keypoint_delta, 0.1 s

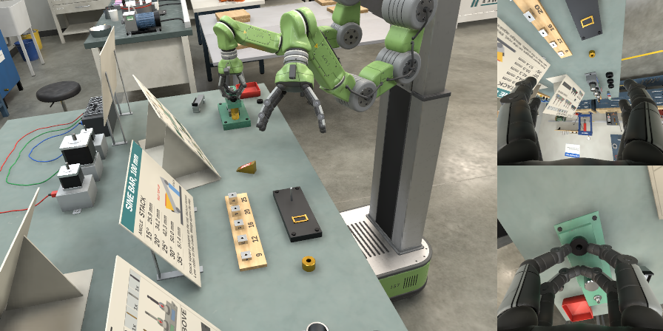R -111 614 1492, 0 100 0, -99 0 10, 19, tips 19 -18 146, 18 17 146, -18 5 141, -18 -4 141. L 65 451 876, -14 77 -63, 98 0 -22, 126, tips 18 74 147, 18 -74 147, -18 -74 147, -18 74 147. Base. Camera 737, -5 54 84, 100 8 0

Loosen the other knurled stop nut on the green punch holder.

R490499497484500514517500487t500537479i500451464m500466475r500533475 L500500500 B500500500
